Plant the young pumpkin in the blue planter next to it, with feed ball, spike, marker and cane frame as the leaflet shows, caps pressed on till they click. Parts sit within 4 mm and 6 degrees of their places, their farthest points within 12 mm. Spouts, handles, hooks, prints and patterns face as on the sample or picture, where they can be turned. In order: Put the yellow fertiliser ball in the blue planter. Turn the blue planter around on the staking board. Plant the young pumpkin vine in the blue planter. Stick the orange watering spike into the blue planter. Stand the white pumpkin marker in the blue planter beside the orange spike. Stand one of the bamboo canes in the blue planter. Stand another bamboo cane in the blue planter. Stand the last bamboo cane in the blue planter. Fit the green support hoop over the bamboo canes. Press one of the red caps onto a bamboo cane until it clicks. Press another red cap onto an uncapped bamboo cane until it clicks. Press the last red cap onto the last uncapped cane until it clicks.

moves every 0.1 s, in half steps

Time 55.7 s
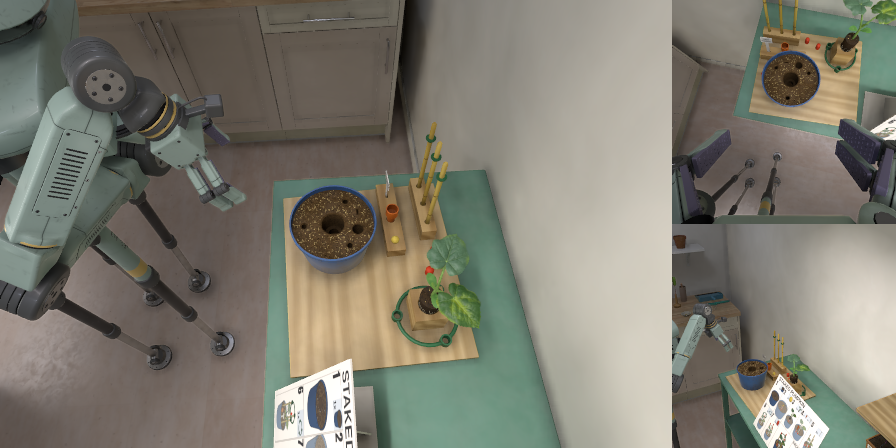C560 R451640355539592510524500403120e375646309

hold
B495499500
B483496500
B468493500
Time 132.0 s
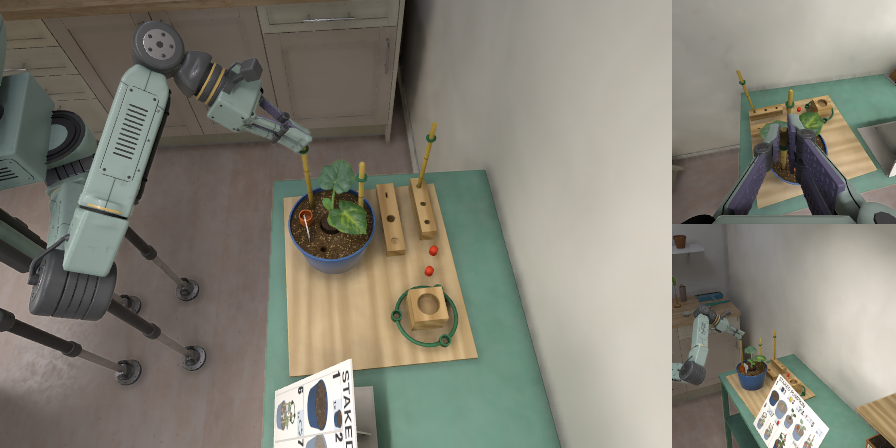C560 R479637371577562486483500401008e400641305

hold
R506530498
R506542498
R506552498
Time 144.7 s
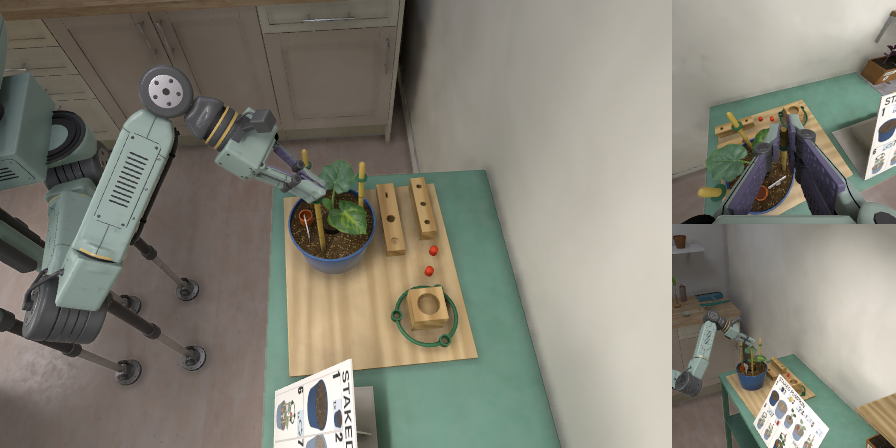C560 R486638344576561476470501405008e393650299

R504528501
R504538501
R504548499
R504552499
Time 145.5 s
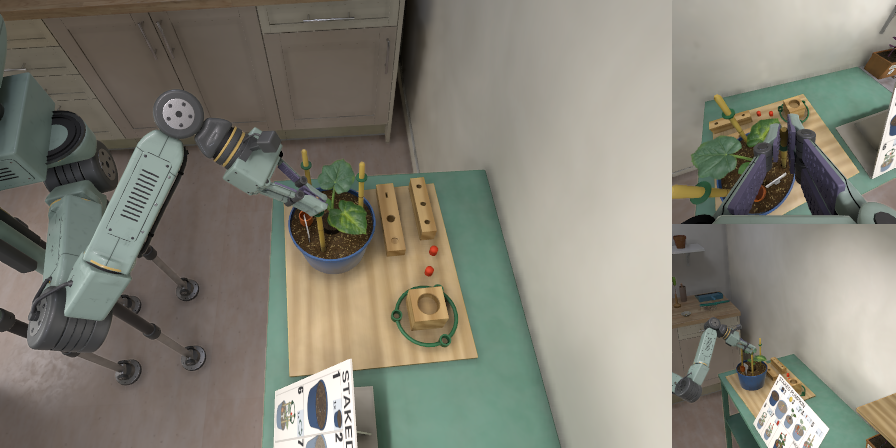C560 R486649344576561476470500405008e391657297

hold
hold
hold
R504516499
R504508499501500504500
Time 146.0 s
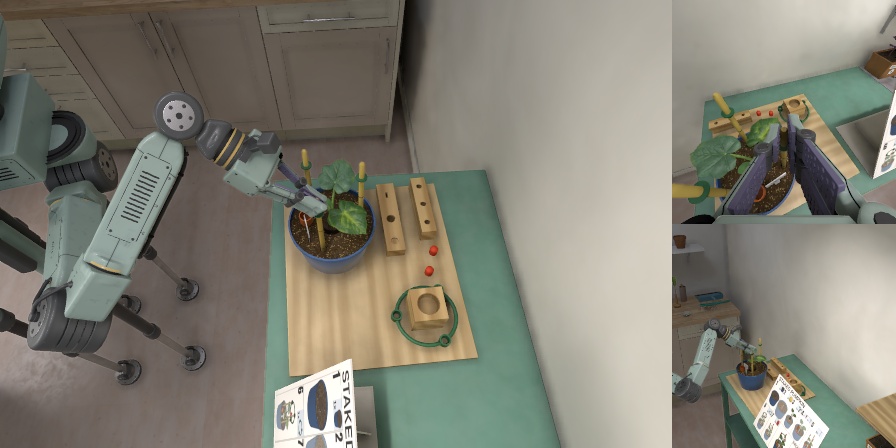C560 R486649344576561476470500405008e391657297

R502504499501500502500
R502502499
hold
R500500500
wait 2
R500500500500500500516
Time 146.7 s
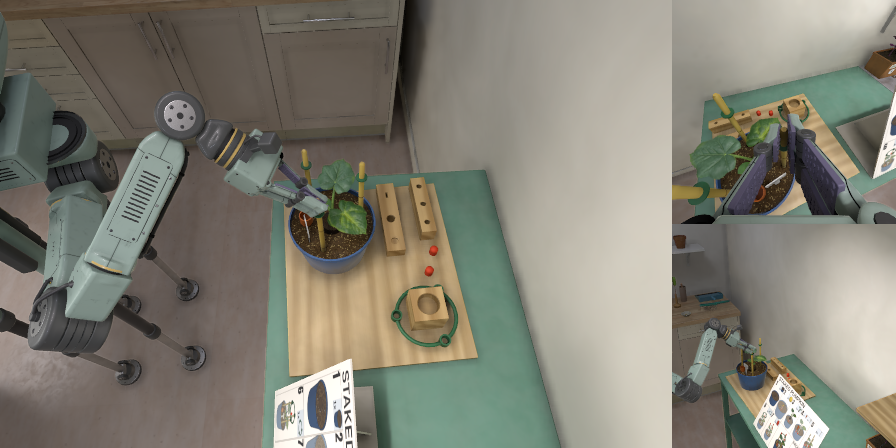C560 R486649344576561476470500405008e391657297

hold
hold
hold
hold
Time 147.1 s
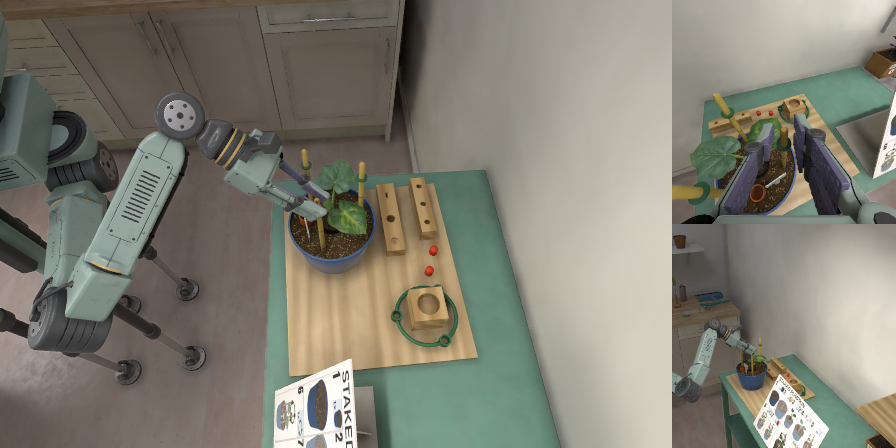C560 R486649344576561476470500405024e391657297

hold
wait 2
R486490504
R474478509
R464466512
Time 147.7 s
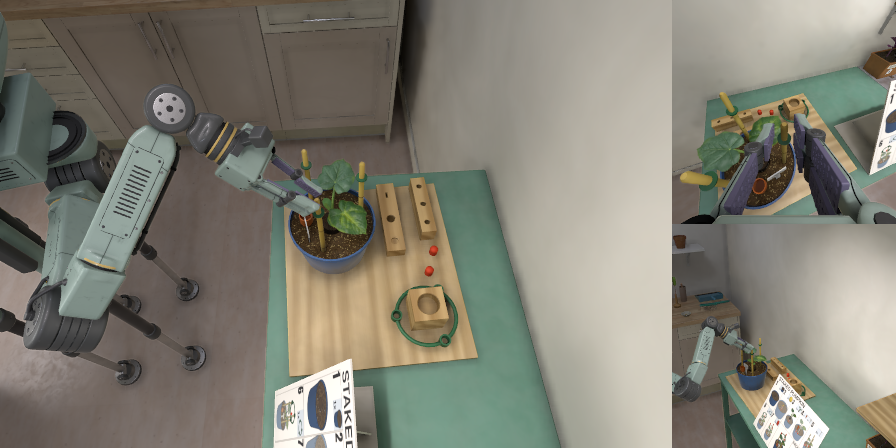C560 R482646345576561476470500405024e390655297

R463460510e469452500
R478446504e472440505
R498434499
R514448496
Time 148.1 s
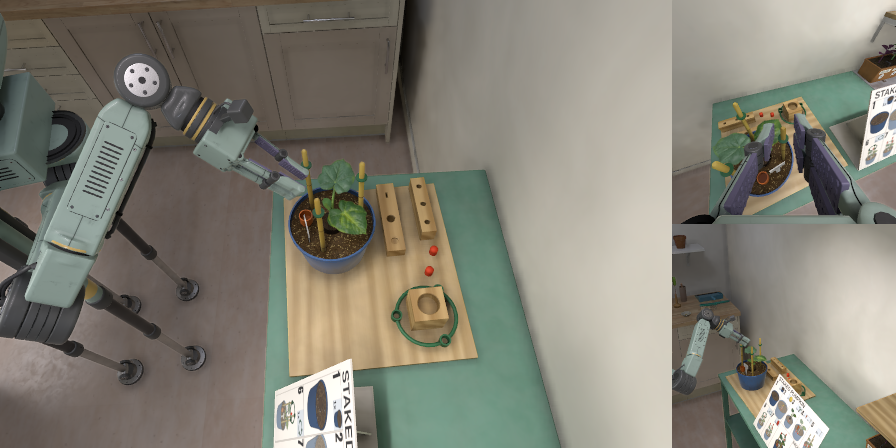C560 R479633346576561476470500405024e387645298

R522464496
R514482498
hold
hold
B501500500
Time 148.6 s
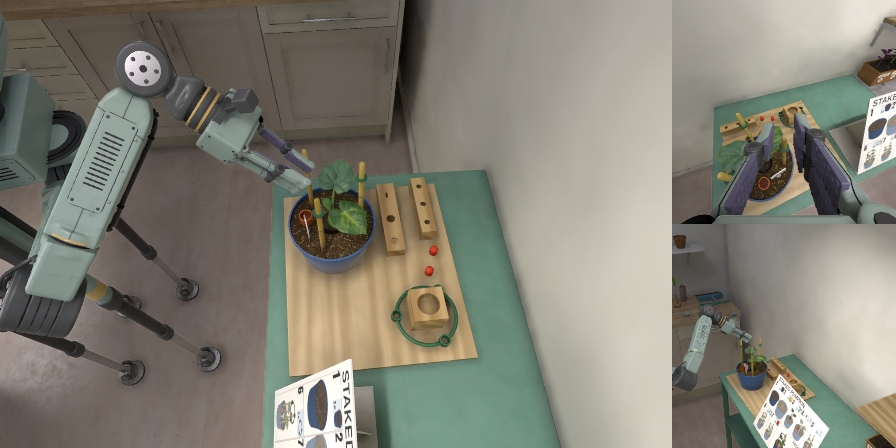C560 R481630346576561476470500405024e389642300

B509497500
B522493500
B536488501
B546484501
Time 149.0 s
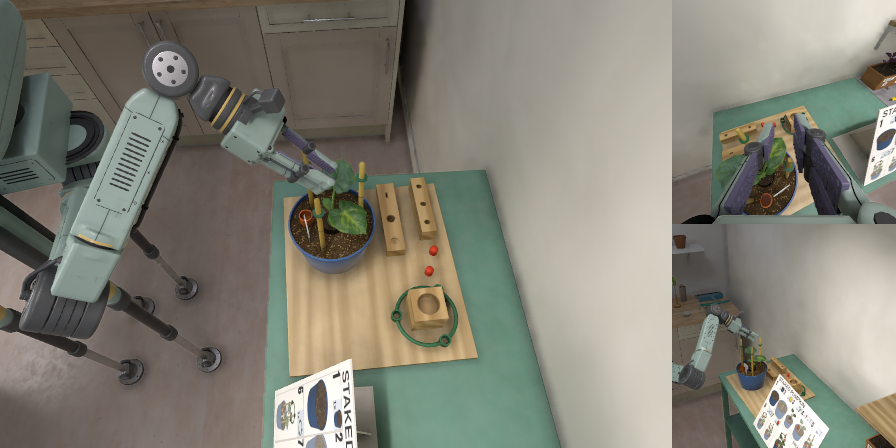C560 R493630345576561476470500405024e398642299

B551483501
B550483501
B542486501
B531489500
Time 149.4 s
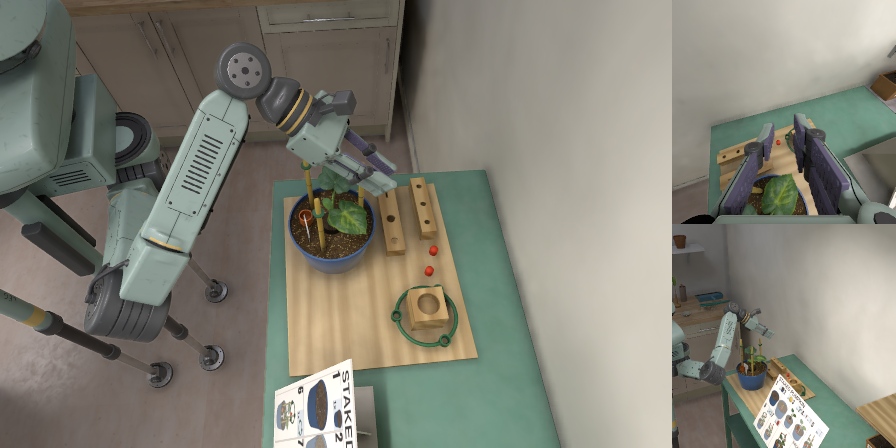C560 R515631344576561477470500405024e420642298

B516494500
hold
hold
R498498501
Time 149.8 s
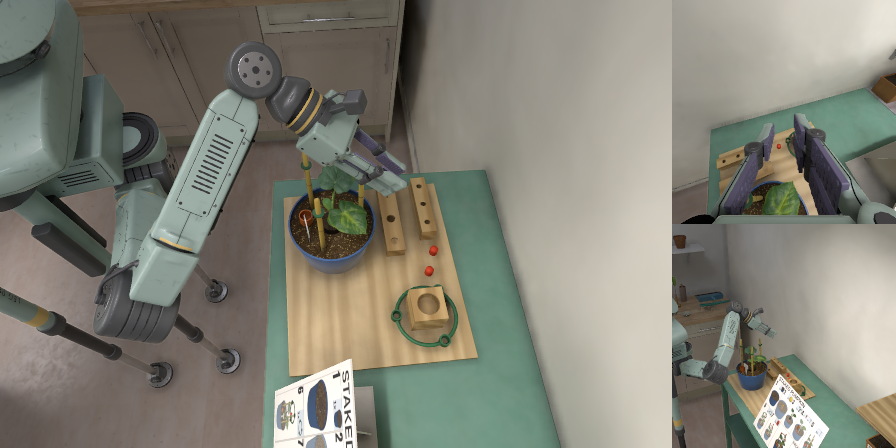C560 R516630343576561476470500405024e424642297

hold
hold
hold
hold
R501504498501500502493
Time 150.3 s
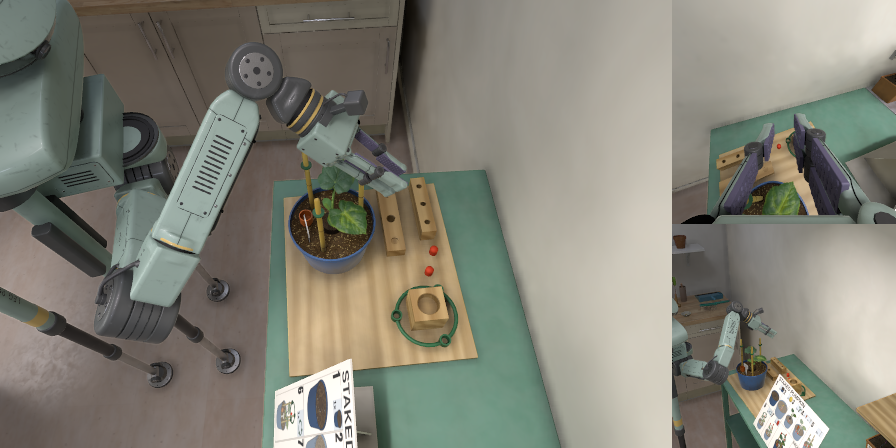C560 R517630343576561477470500405024e424642297

R507516488502498506500
R514532475504494514500
R523552461506492521500
R529562453509490527500
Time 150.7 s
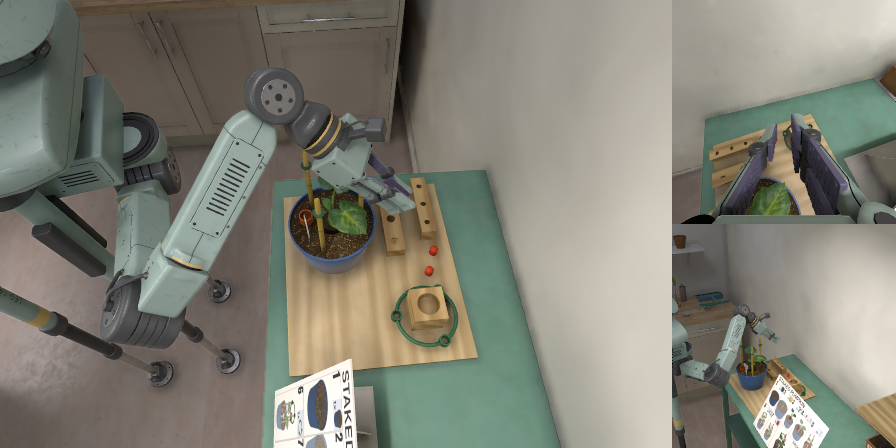C560 R521639337568571482475500403017e425646296

R532568448510488528500
R532568444508488529500
R532566442508488529500
R532564442508488529500
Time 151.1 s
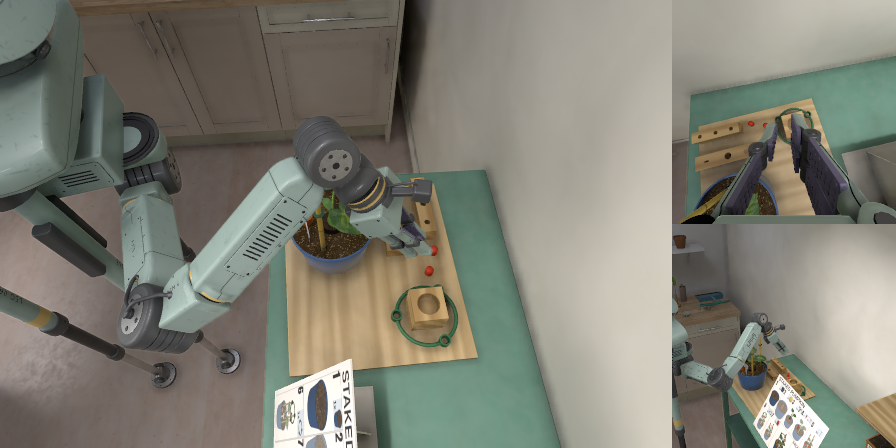C560 R528654324552585494484503401017e428653296

R533566437508488531500
R532564442508490531500e535500515
R530566442508490531500e534492518
R527566447508488529500e537494521
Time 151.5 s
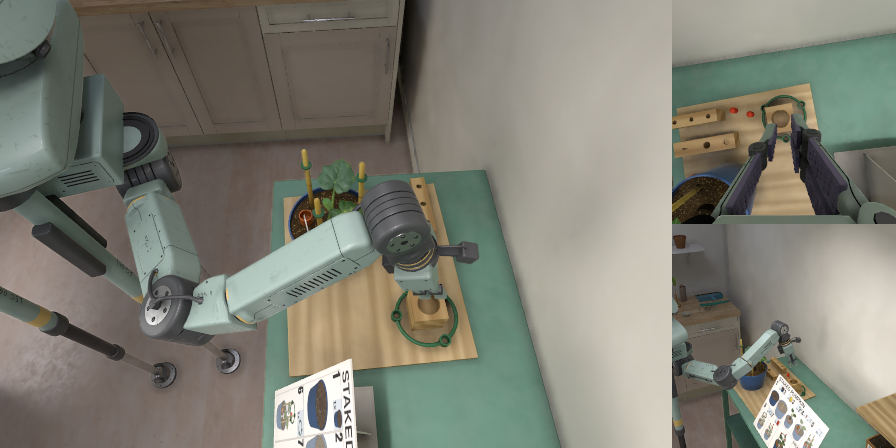C560 R535668311530595504491507401017e436653299

R522572453508488529500e544492525
R520574459508490529500e548492531
R519570462507490527500
R516566467507490525500
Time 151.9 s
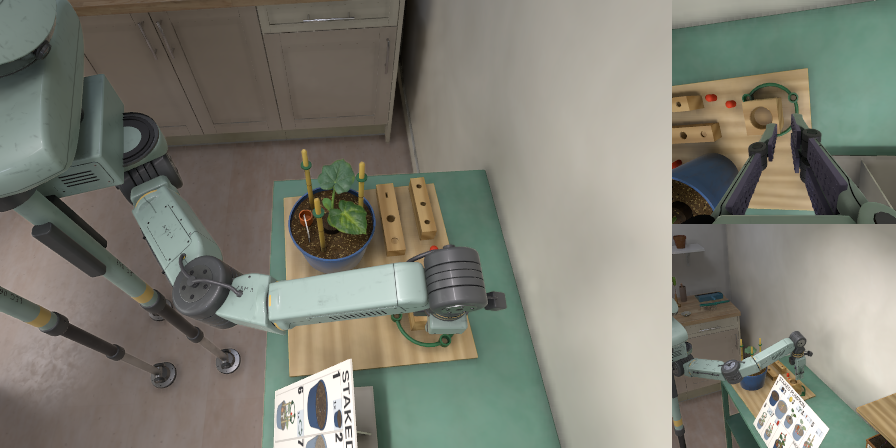C560 R539684302509599512498513401017e447653306

R511556478503492520500
R507542486501496512500
R502522493
hold
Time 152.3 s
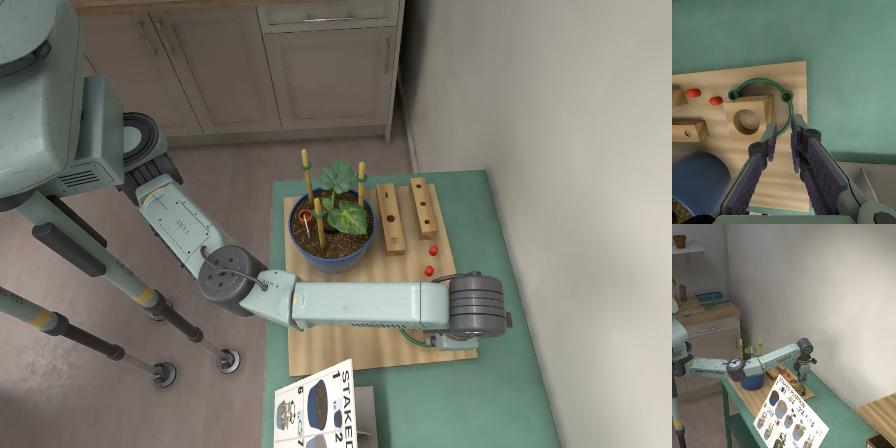C560 R540692300500599514500514401017e455655311

hold
R500498500500500500500
hold
hold
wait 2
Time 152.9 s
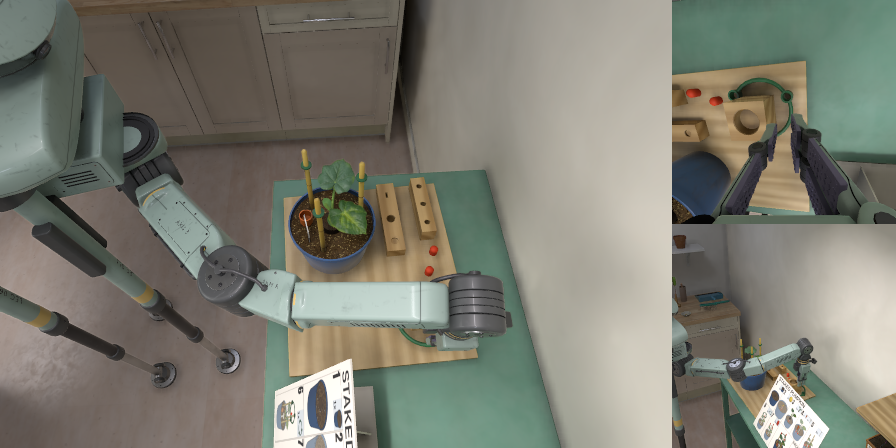C560 R540691300500599514500514401017e455655311

hold
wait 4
R498524499500502500500
R498548499
R498564499500504500500
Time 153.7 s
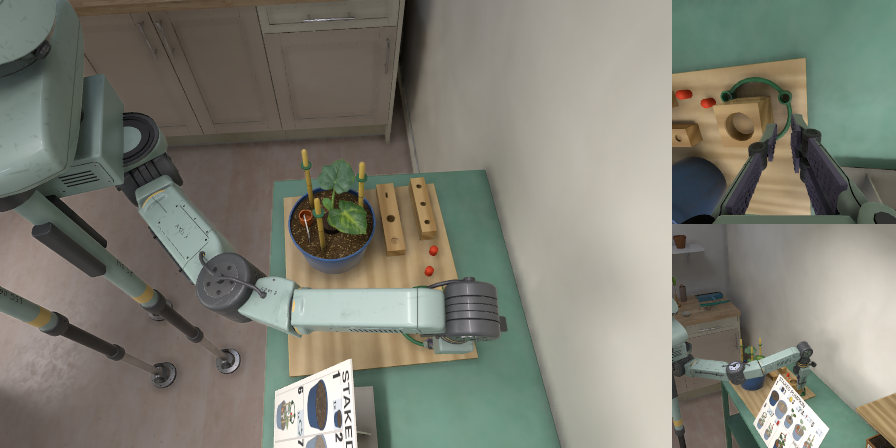C560 R540698300500599514499514401017e454658310

R498566499500504500500
R498564499
R499556498500502500500
R500542500
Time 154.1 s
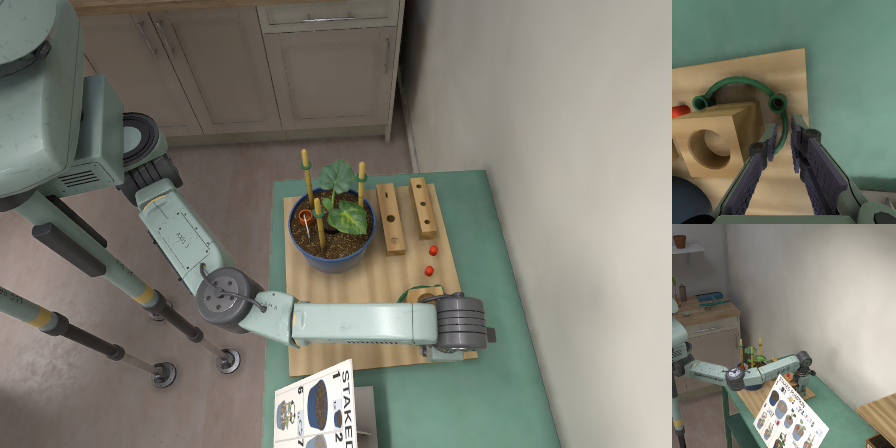C560 R539711299500599514497514401017e451665307

R500526500
R498514501
R500506500
hold
hold
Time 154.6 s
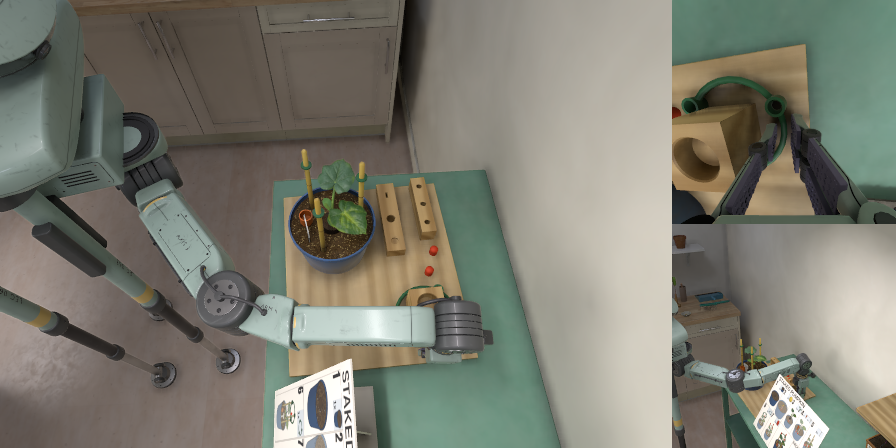C560 R539714299501599514497514401017e451667306

R500500500500500500483
hold
hold
hold
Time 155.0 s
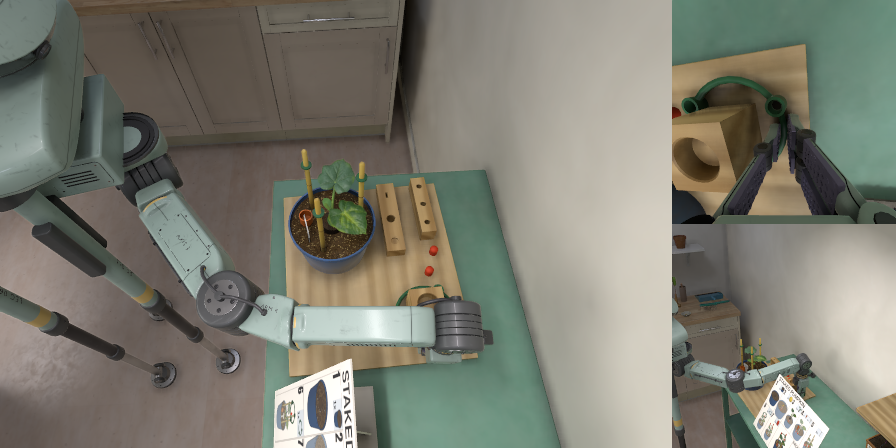C560 R539714299501599514497514401009e451667306

hold
hold
hold
hold
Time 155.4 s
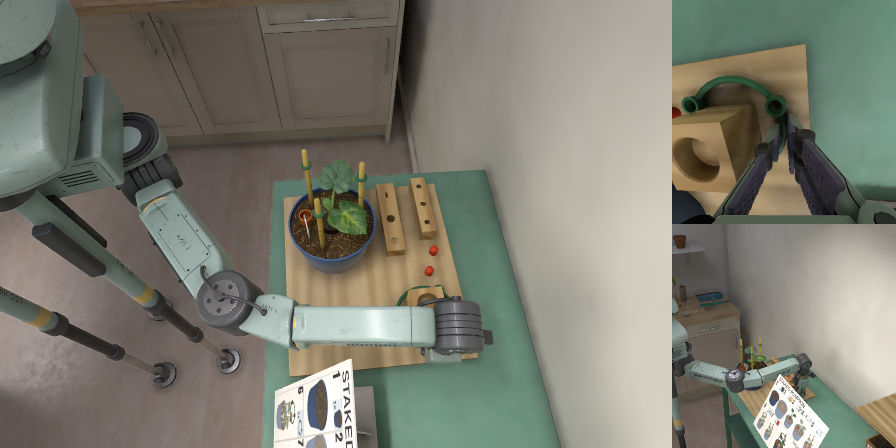C560 R539714299501599514497514401008e451667306

hold
hold
R500476500
R500454500
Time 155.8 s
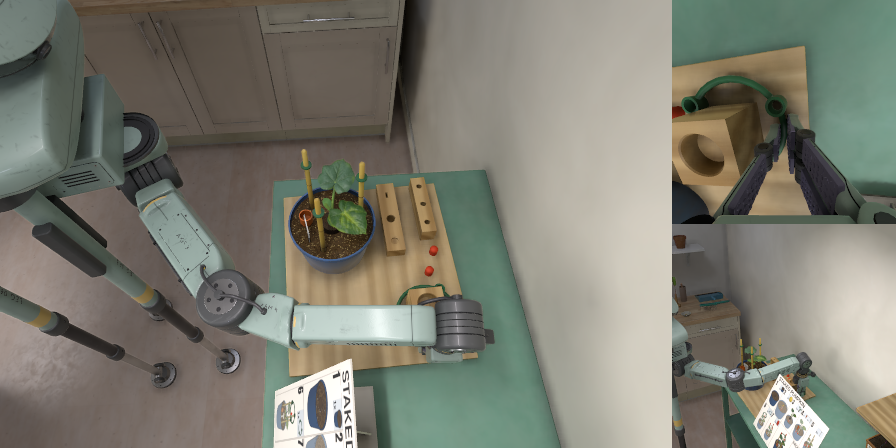C560 R539711299501599514496514401008e451666306

R500440500
R500438500
R500438500
R492438502500502500500
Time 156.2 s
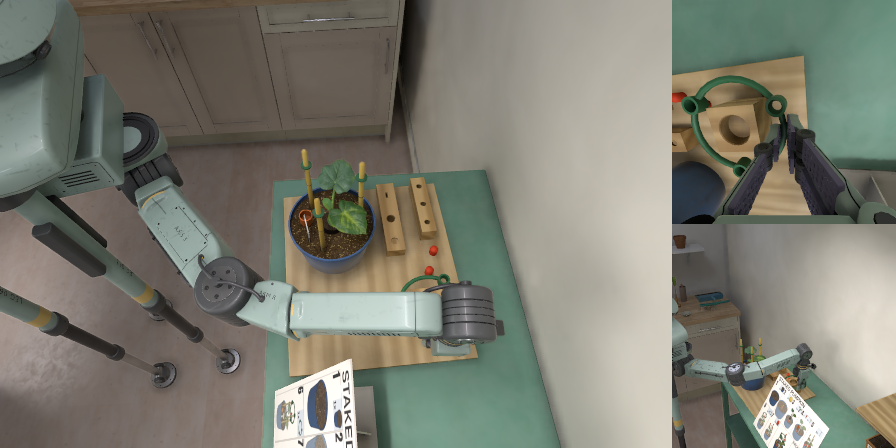C560 R539697299501599514496514401008e453659308

R465446509500512500500
R434460516500524500500e414464451
R407476517500532500500e386460439
R394494514502534501500e382478445
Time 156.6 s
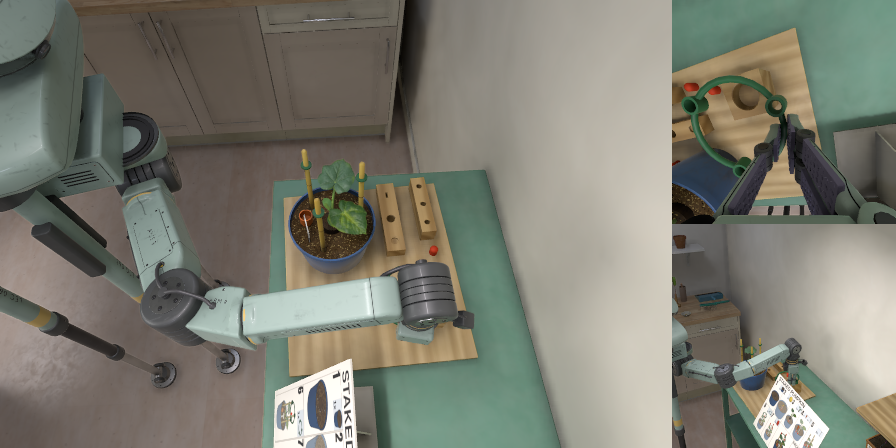C560 R524690303504599512478512403008e437652300

R396514514504536501500
R402532512504536501500
R412550518502534501500
R429564521502532501500
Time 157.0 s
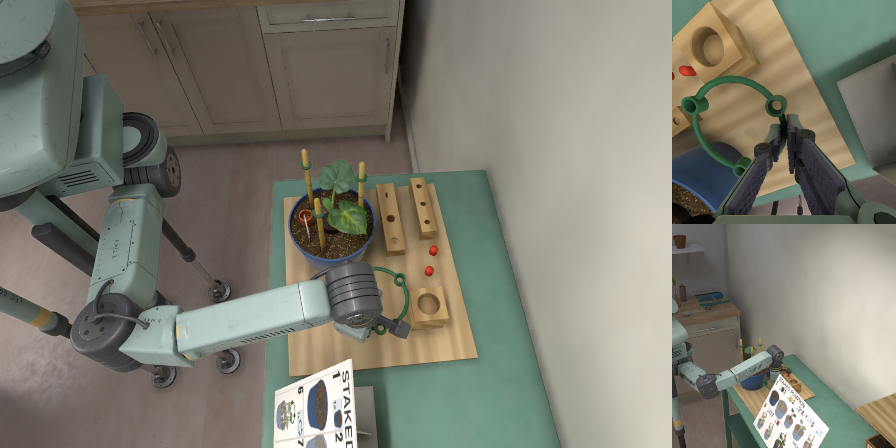C560 R504698306508599511454513412008e413654291

R459562515502520501500
R481550507502508501500
R495528503
hold
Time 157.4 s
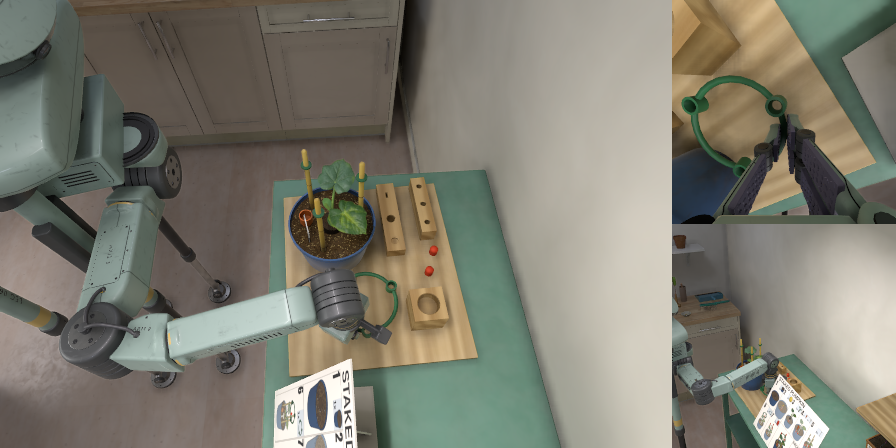C560 R500707307508599512448514416008e406658289

hold
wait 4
R500518500
R500536500
R500536500
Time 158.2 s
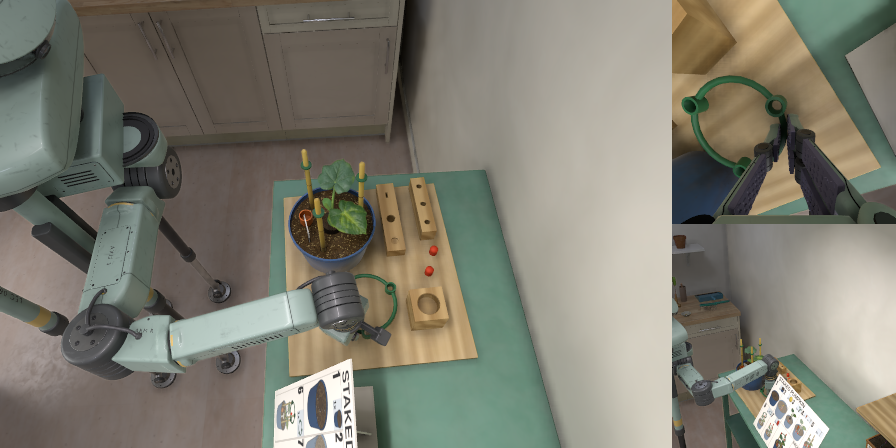C560 R500711307507599512448514416008e406660289

R500524500500500500500
R500514500
hold
hold
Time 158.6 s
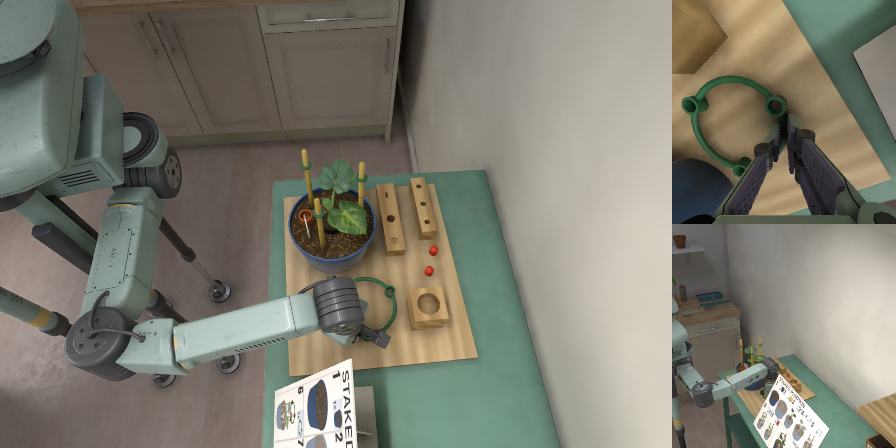C560 R500714307507599512448514416008e406662289

hold
R499500498500500500512
hold
hold
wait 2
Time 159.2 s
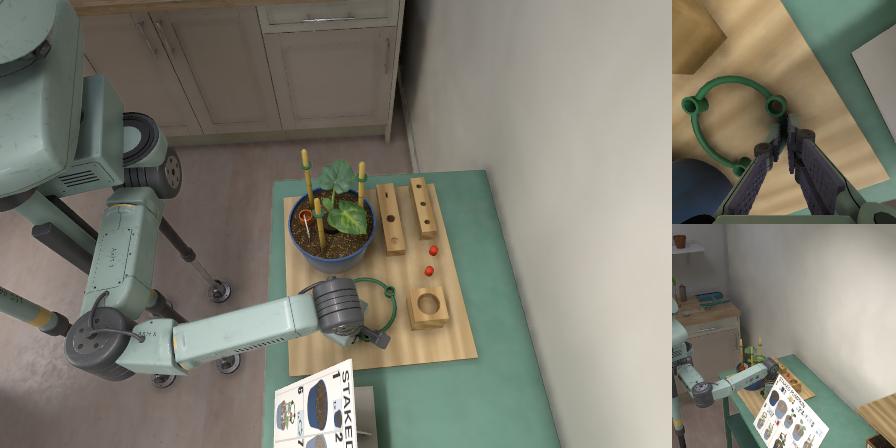C560 R500714307507599512448514416008e406662289

hold
hold
hold
hold
hold
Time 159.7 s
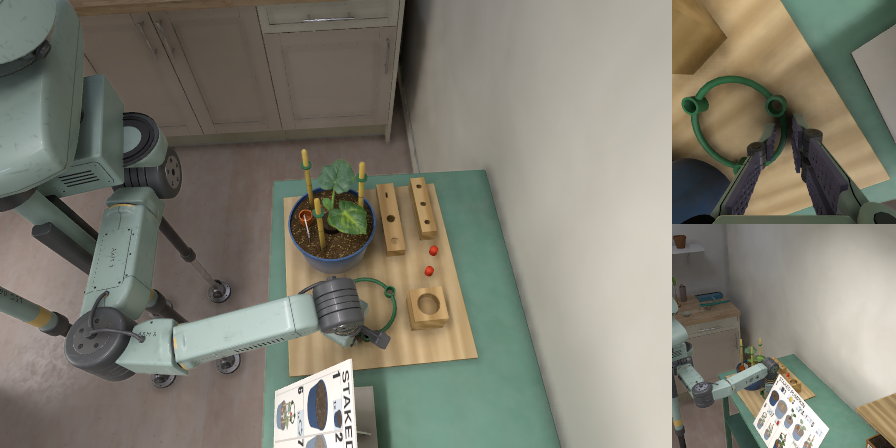C560 R500714307507599512448514416020e406662289

R500476500
R499454498497496497500
R499442490493490488500
R498442484490484478500
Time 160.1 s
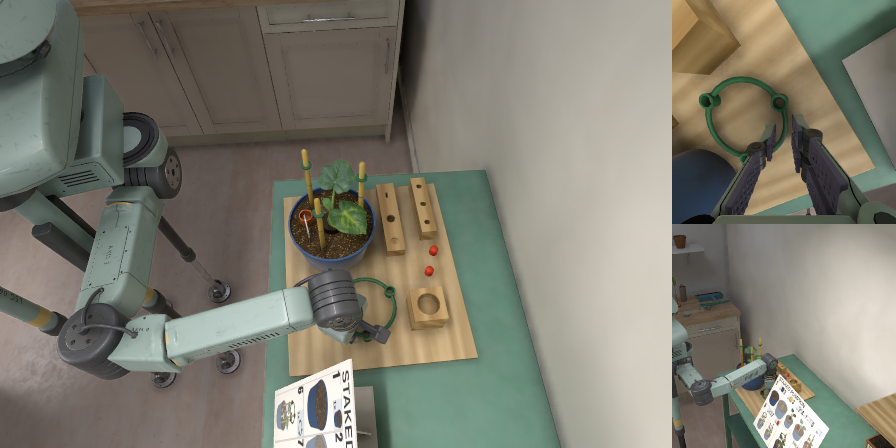C560 R500706306511599510452514414020e404658289

R500442484488482472500
R502446485486482473500
R504454491486480473500
R505464497486480473500
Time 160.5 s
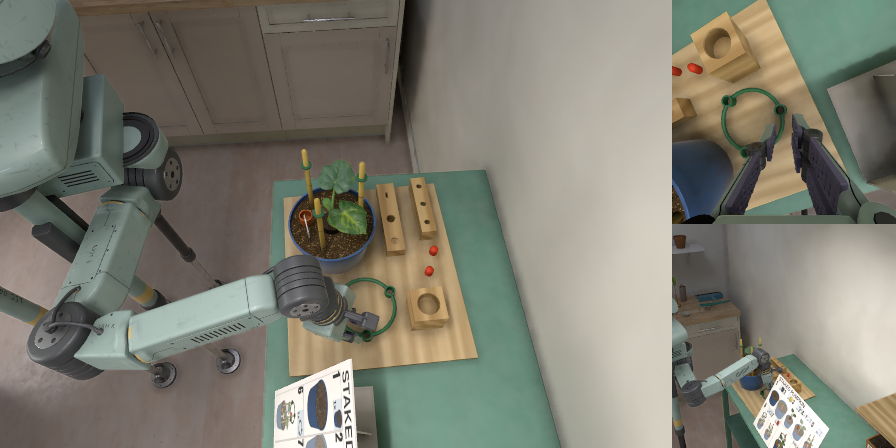C560 R500694303530595503467513406020e394657289

R509474502486480471500
R512482505486480471500
R510490508488480472500
R510496508488482472500
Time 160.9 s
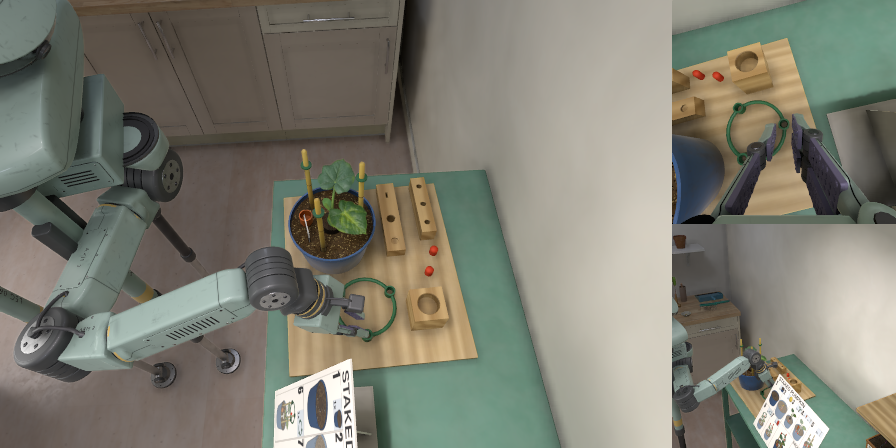C560 R502690304550587500485508402020e386663289

R510504506487482475500e471552501
R510510506487482476500
R507514504490486480500e483572505
R505516503494492487500e497568505
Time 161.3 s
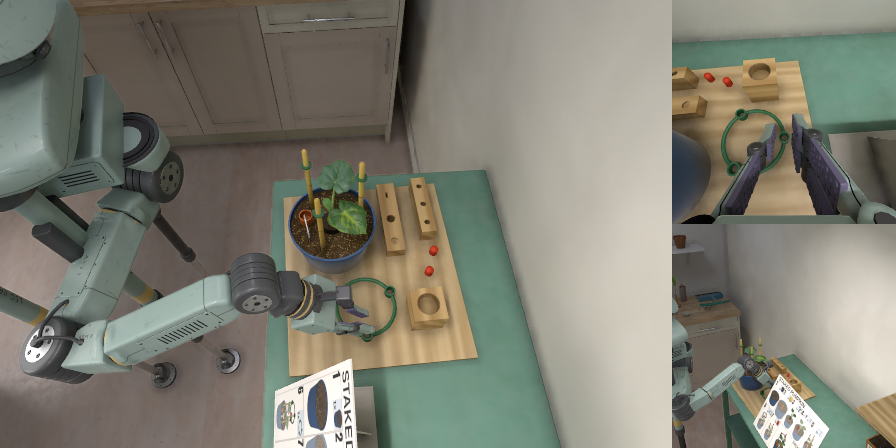C560 R504692305565576499498501400020e381675290

R504510501498496494500
hold
R500500500
hold
hold
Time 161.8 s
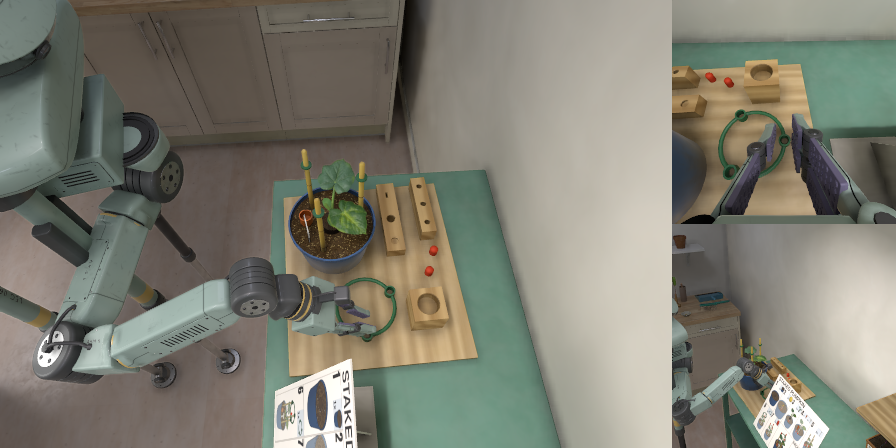C560 R505693305567575500500500400020e381680290

hold
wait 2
R502520501500500500513
R504540501e503544505
R506554498
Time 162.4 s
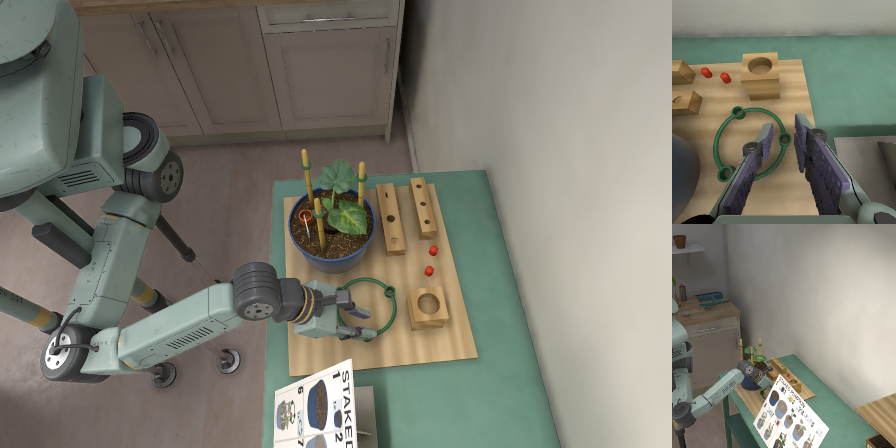C560 R505699306567574500500500400031e381685291

R508556498
R506554500e501550510
R504546501e503548512
R504536501
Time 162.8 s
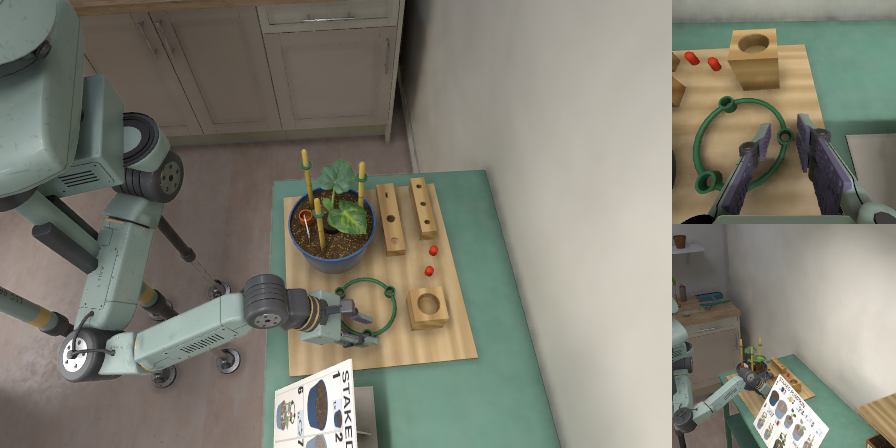C560 R507710306567575500500500400033e382695293

R504524499
R500514500
hold
hold
hold
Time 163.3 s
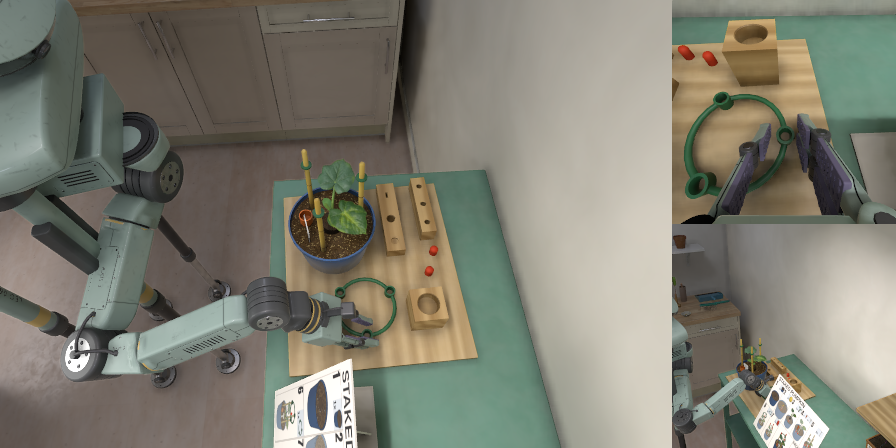C560 R507712306567575500500500400033e381697293

R502500499500500500467
hold
R500500500
hold
